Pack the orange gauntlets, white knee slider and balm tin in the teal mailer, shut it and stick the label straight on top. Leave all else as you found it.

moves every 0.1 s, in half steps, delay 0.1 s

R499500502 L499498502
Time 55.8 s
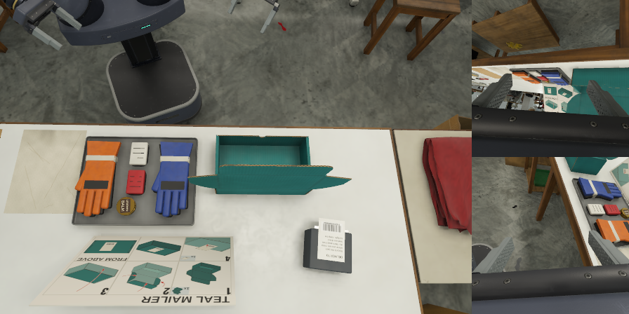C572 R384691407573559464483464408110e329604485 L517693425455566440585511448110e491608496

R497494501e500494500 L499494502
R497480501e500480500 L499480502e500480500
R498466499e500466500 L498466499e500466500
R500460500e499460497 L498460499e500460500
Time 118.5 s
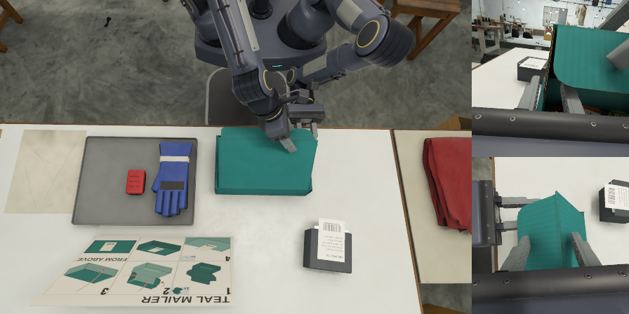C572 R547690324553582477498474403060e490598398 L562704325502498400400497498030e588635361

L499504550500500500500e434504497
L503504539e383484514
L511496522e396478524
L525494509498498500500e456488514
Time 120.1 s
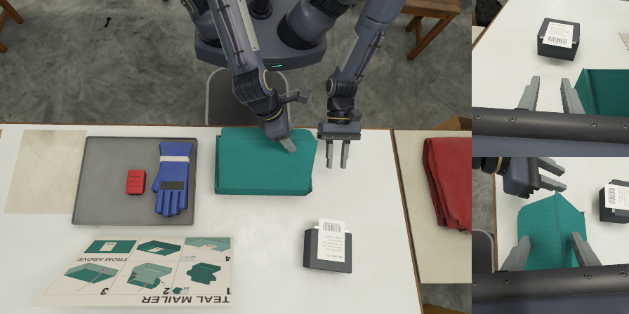C572 R547690324553582477498474403060e490599398 L582708307498548412400500502030e588606384

L488500454518522498500
L486500456510532499500
L483500459504536499500
L479500461502536498500
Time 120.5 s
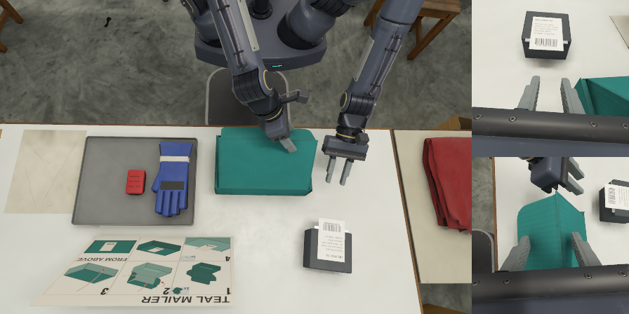C572 R547690324553582477498474403060e490598398 L580708296483558421402500521030e596607385

L478500467500534498500
L481500477500528500500
L480500483502526500500e586554494
L482502485502524500500e595572497
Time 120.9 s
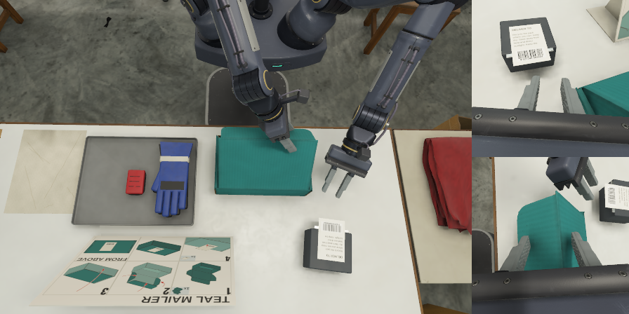C572 R547690324552582477498474403060e490598398 L575709290466560427410501543030e614616382

L486502486500520500500e609596501
L488498486498518500500e601610502
L487494488498518500500e577606500
L484496488498520500500e553600495
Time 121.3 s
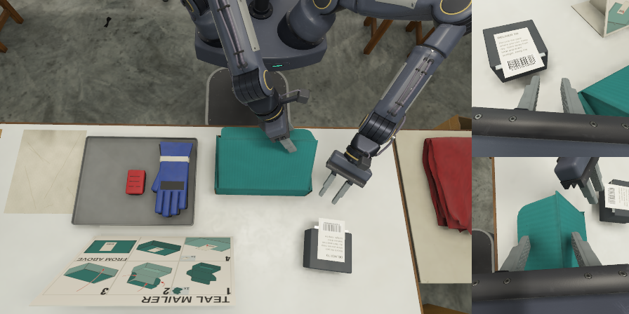C572 R547690324552582477498474403060e490598398 L573709286456560434417501556030e635634383

L478500485500528500500e536608487
L472502484502534500500e519616478
L470504486502538500500
L469504490500538498500
